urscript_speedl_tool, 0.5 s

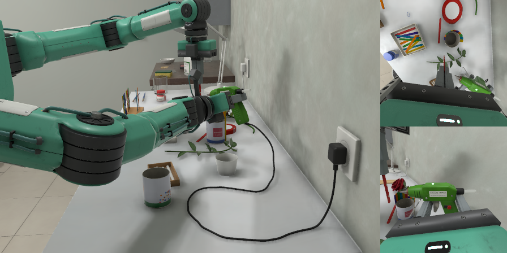R 116 256 1041, 69 3 72, 68 -37 -64, 55. L 17 215 1147, 1 100 0, 88 -1 -47, 1. Base. Camera 438, -1 30 95, 100 4 0

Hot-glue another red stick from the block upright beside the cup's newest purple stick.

speedl(in_tool([0.000, 0.000, 0.000, 0.00, 0.00, 0.00]), a=5) # right
rq_move(127) # right
speedl(in_tool([0.072, -0.031, 0.153, 0.00, -0.02, -0.46]), a=5) # left
rq_move(255) # left
set_base([0.000, 0.000, 0.000])
